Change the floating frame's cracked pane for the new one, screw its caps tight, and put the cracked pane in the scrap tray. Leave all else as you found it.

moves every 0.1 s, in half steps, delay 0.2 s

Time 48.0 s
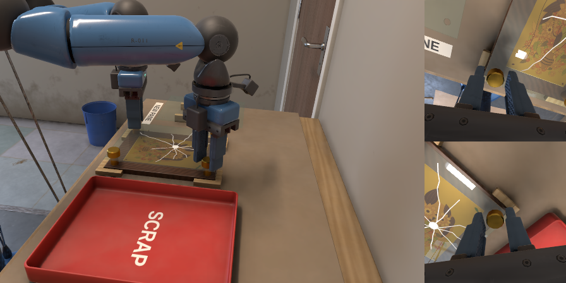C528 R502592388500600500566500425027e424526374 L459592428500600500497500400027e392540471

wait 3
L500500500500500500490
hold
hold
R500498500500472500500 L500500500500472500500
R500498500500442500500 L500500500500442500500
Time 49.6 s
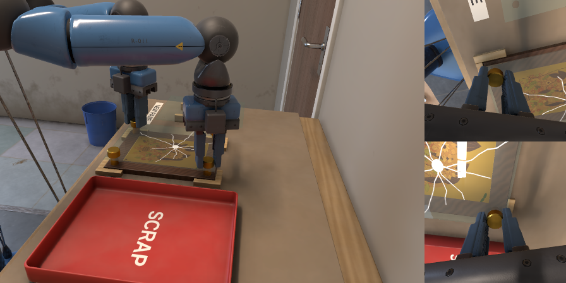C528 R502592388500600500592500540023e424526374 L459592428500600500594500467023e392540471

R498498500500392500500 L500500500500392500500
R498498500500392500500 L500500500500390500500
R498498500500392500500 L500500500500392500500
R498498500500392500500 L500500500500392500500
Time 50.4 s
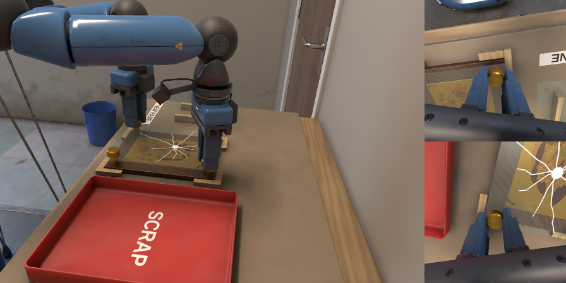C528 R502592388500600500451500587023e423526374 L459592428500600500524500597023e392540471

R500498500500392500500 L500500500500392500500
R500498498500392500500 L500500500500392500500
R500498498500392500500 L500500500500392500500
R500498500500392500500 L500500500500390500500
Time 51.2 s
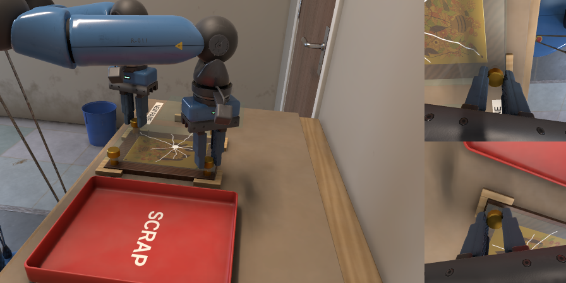C528 R502592388500600500418500443023e424526375 L459592428500600500401500513023e392540471

R500498500500430500509 L500500500500430500509
R500498500500466500500 L500500500500466500500
R500498500500488500500 L500500500500488500500
hold
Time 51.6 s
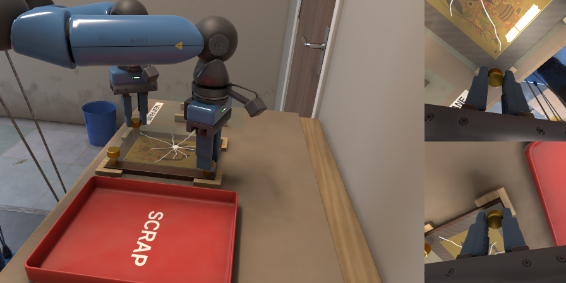C528 R502592388500600500467500405023e424526375 L459592428500600500412500452023e392540471

R500500500
hold
hold
hold
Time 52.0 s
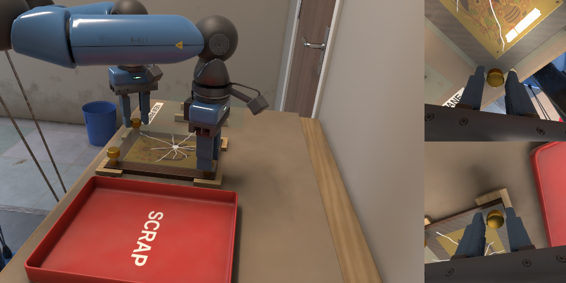C528 R502592388500600500470500405032e424526375 L460592428500600500413500450032e392540471

R500500500500526500500 L498500500500526500500
R500500500500556500500 L498500500500558500500
R500500500500582500500 L500500500500582500500
R500500500500600500500 L500500500500598500500
R500500500500606500500 L500498500500606500500
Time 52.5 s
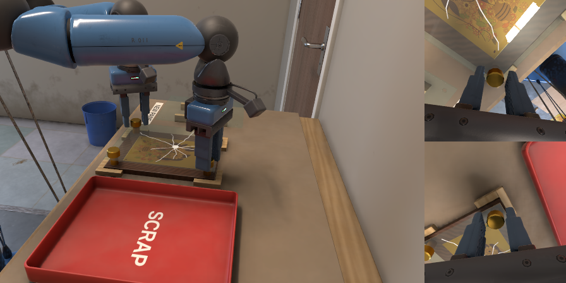C528 R502592388500600500444500417032e424526375 L459592428500600500402500478032e392540471

R500498500500608500500 L500498500500608500500
R498498500500608500500 L500500500500608500500
R498500500500608500500 L500500500500608500500
R500500500500608500500 L498500500500608500500
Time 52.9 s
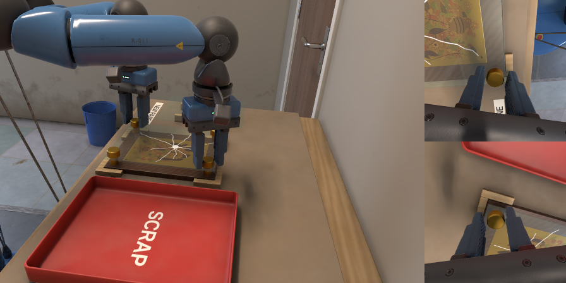C528 R502592388500600500401500485032e424526374 L460592428500600500417500556032e392540471

R500500500500608500500 L500500500500608500500
R500500500500608500500 L500500500500608500500
R498500500500608500500 L500498500500608500500
R498500500500608500500 L500498500500608500500
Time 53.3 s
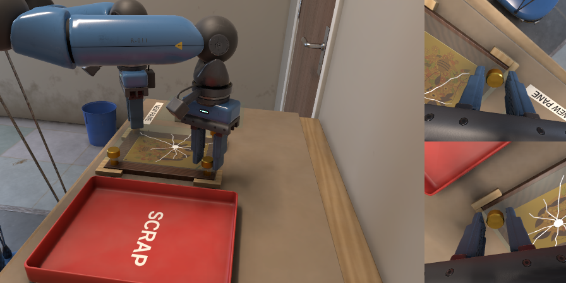C528 R502592388500600500422500563032e423526375 L460592428500600500486500599032e392540471

R500498500500608500500 L500500500500608500500
R500498500500608500500 L500500500500608500500
R500500500500608500500 L500500500500608500500
R500500500500608500500 L500500500500608500500
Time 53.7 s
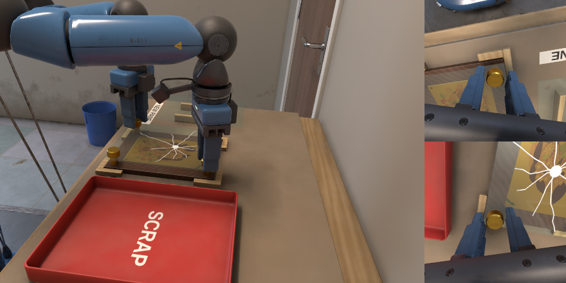C528 R502592388500600500495500600032e423526375 L460592428500600500564500577032e392540471

R500500500500608500500 L498500500500608500500
R500500498502608500500 L498498500500608500500
R500498500502608500500 L500498500502608500500
R500498500500608500500 L500500500502608500500
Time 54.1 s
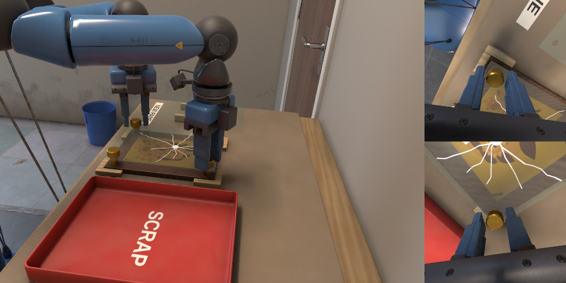C528 R502592388500600500570500571032e423526374 L459592428500600500600500505032e392540471

R500500500500608500500 L500500500500608500500
R500500500500608500500 L500500500500608500500
R498500500500608500500 L500500500500608500500
R498498500500608500500 L500500500500608500500
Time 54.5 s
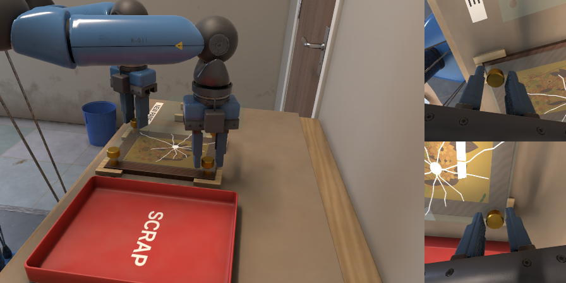C528 R502592388500600500600500495032e424526375 L460592428500600500570500429032e392540471

R500500500500602500483 L500498500500602500483
R500500500500570500500 L498498500500570500500
R500500500500534500500 L500500500500534500500
R500498500500512500500 L500500500500512500500
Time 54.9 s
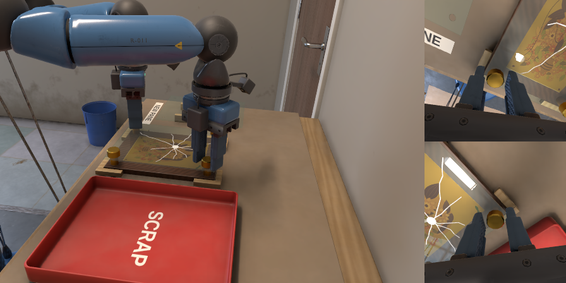C528 R502592388500600500568500427032e424526375 L460592428500600500501500400031e392540471

hold
hold
hold
hold
R500498500500500500490
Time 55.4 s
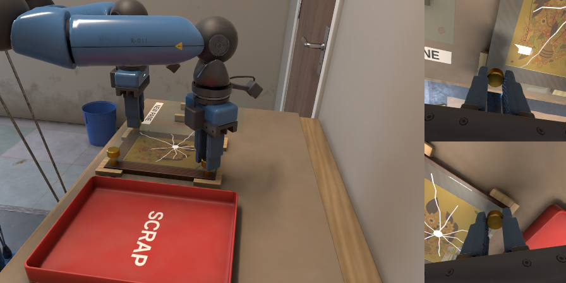C528 R502592388500600500561500421023e424526375 L459592428500600500492500400024e392540471

hold
hold
R500496500
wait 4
R500496500500472500500 L500500500500474500500
R500496500500442500500 L500500500500444500500
R500496500500418500500 L500500500500418500500
R500496498500402500500 L500500500500400500500
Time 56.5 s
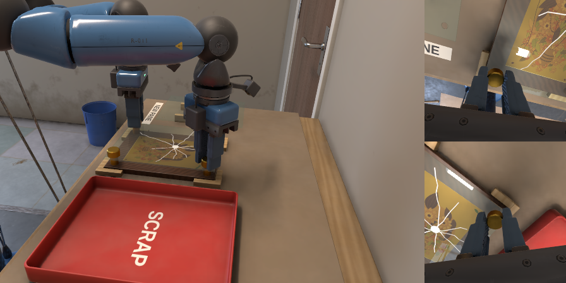C528 R502592388500600500577500436023e424526375 L459592428500600500512500401024e392540471

R500496498500394500500 L500500500500394500500
R500498500500392500500 L500500500500392500500
R500498500500392500500 L500500500500392500500
R500496500500392500500 L500500500500392500500
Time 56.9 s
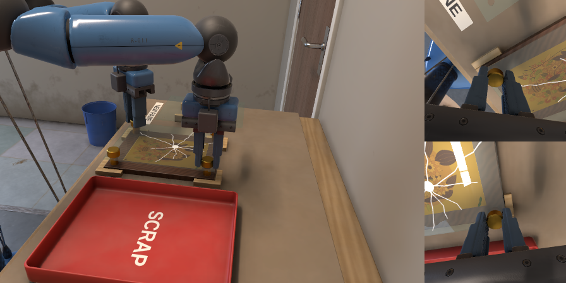C528 R502592388500600500600500510023e424526375 L460592428500600500580500440024e392540471

R500496500500392500500 L500500500500392500500
R500496500500392500500 L498500500500392500500
R500498500500392500500 L498500500500390500500
R500498500500392500500 L498500500500392500500
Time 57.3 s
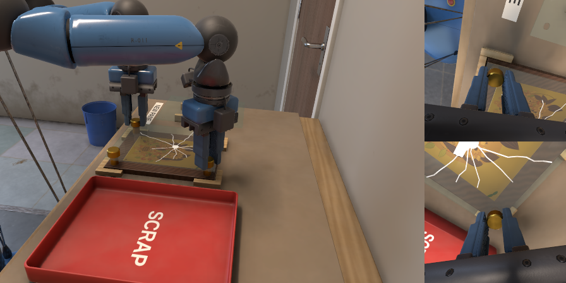C528 R502592388500600500560500580023e423526375 L460592428500600500598500519024e392540471

R500496498500392500500 L498500500500392500500
R500496498500392500500 L498500500500392500500
R500496500500392500500 L498500500500392500500
R500496500500392500500 L498500500500392500500
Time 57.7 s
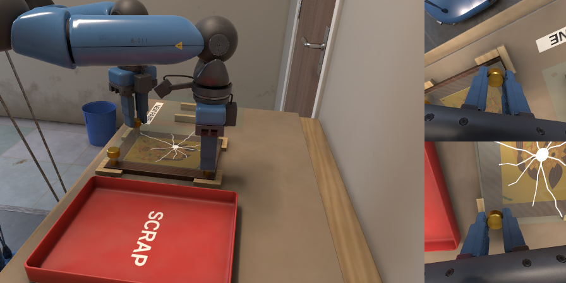C528 R502592388500600500481500598023e423526374 L460592428500600500552500585024e392540471

R500496500500392500500 L498500500500392500500
R500496500500392500500 L498500500500392500500
R500496500500392500500 L500500500500392500500
R500496498500392500500 L500500500500392500500
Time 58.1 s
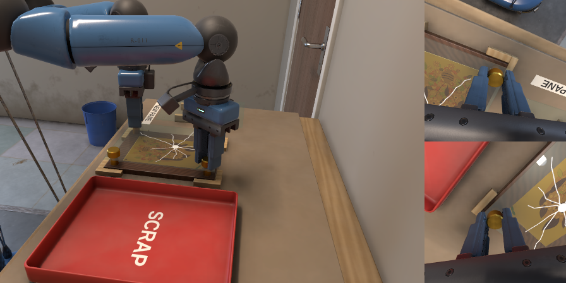C528 R502592388500600500414500552023e423526375 L460592428500600500472500596024e392540471

R500496498500392500500 L500500500500392500500
R500496500500392500500 L498500500500392500500
R500496500500392500500 L498500500500392500500
R500496500500392500500 L498500500500392500500
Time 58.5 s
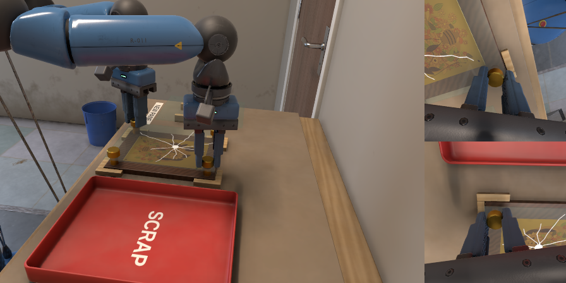C528 R502592388500600500404500471023e423526374 L460592428500600500410500544024e392540471

R500496500500392500500 L498500500500392500500
R500496500500398500510 L498500500500398500510
R500498498500430500509 L500500500500430500508
R500498498500466500500 L500500500500466500500
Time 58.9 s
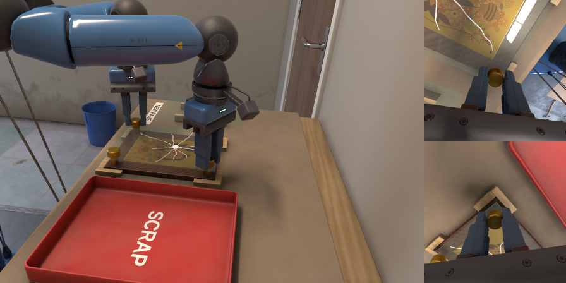C528 R502592388500600500461500408023e423526374 L460592428500600500409500459024e392540471

R500496498500486500500 L500500500500486500500
hold
R498500500
hold
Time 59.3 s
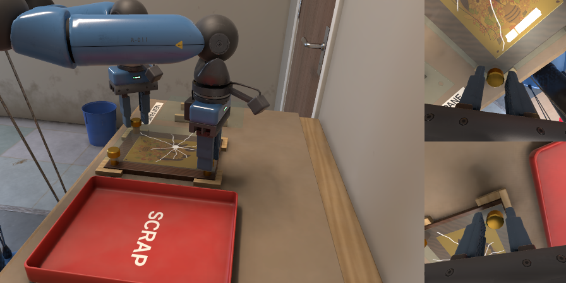C528 R502592388500600500471500404032e424526374 L460592428500600500414500450032e392540471

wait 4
R498500500
hold
hold
R500500500
hold
R500500500500504500500 L498500500500504500500
R500500500500528500500 L498500500500528500500
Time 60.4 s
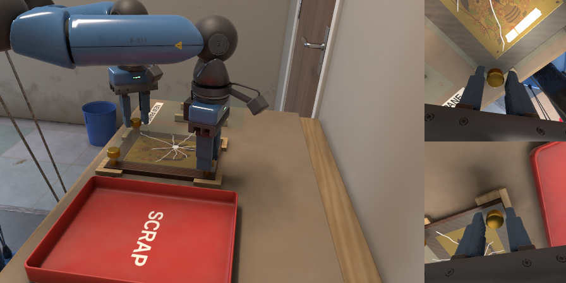C528 R502592388500600500470500404032e423526374 L460592428500600500414500450032e392540471

R500500500500554500500 L500498500500556500500
R500498500500580500500 L500498500500580500500
R500498500500600500500 L500500500500598500500
R498500500500606500500 L500500500500606500500
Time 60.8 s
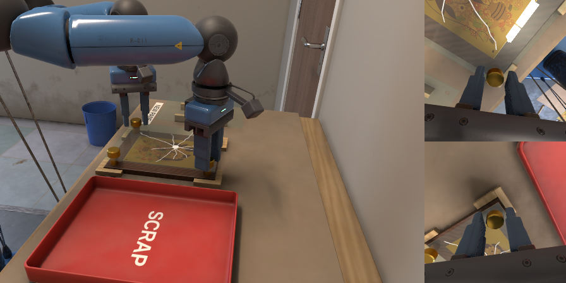C528 R502592388500600500436500423032e423526374 L460592428500600500401500487032e392540471

R498500500500608500500 L500500500500608500500
R500500500500608500500 L500500500500608500500
R500500500500608500500 L498500500500608500500
R500500500500608500500 L498500500500608500500
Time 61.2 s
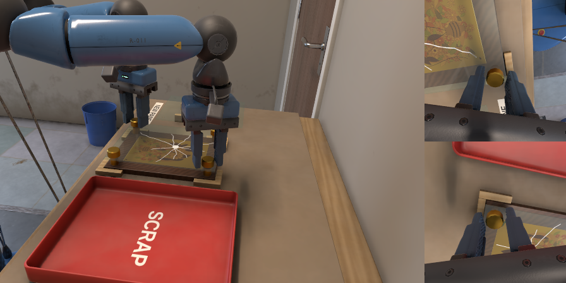C528 R502592388500600500400500495032e423527374 L460592428500600500423500564032e392540471

R500498500500608500500 L500498500500608500500
R500498500500608502500 L500498500500608500500
R500500500500608502500 L500500500500608500500
R500500500500608500500 L500500500500608500500
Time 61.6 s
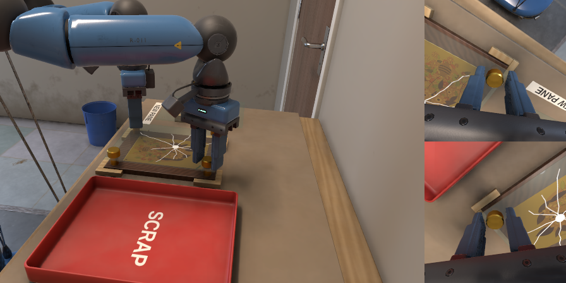C528 R502592388500600500429500571032e423526374 L459592428500600500496500600032e392540471

R500498500500608500500 L500500500500608500500
R500498500500608500500 L500498500500608500500
R500500500500608500500 L500498500502608500500
R500500500500608500500 L500500500502608500500
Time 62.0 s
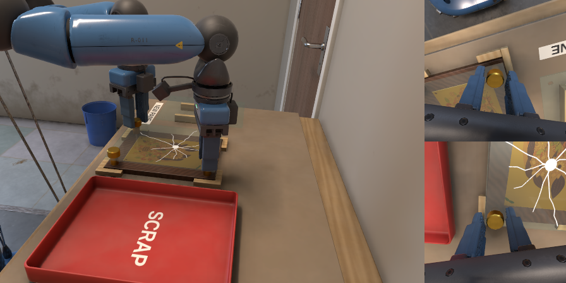C528 R502592388500600500505500600032e424526374 L459592428500600499571500570032e392540471

R500500500500608500500 L500500500500608500500
R500500500500608500500 L500500500500608500500
R498498500500608500500 L498500500500608500500
R498498500500608500500 L498500500500608500500
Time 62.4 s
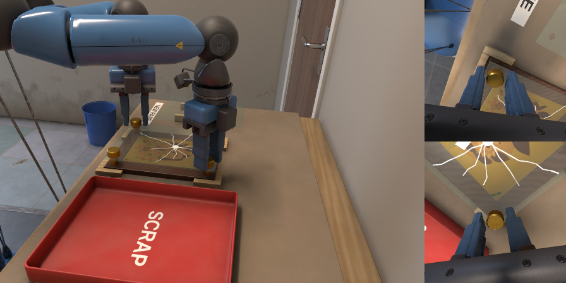C528 R502592388500600500577500563032e424526374 L460592428500600500600500494032e392540471

R500500500500608500500 L500498500500608500500
R500500500500608500500 L500498500500608500500
R500500500500608500500 L500500500500608500500
R500500500500608500500 L500500500500608500500
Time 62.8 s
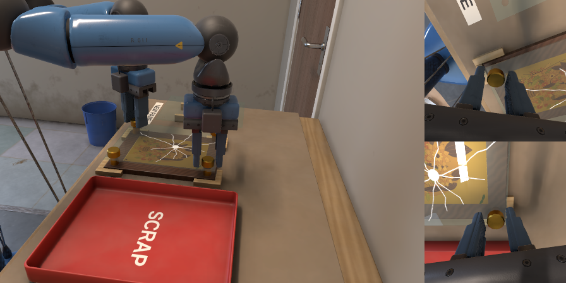C528 R502592388500600500599500485032e424526374 L459592428500600500563500422032e392540471

R500500500500602500483 L500500500500602500483
R500498500500570498500 L500500500500570500500
R500498500500534500500 L500500500500534500500
R498500500500512500500 L498498500500512500500
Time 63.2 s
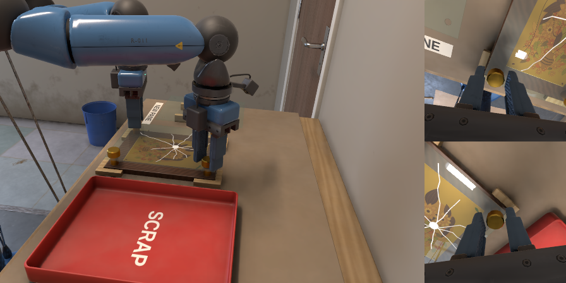C528 R502592388500600500565500424032e423526374 L460592428500600500497500400032e392540471

hold
hold
hold
hold
R500500500500472500500 L500500500500474500500
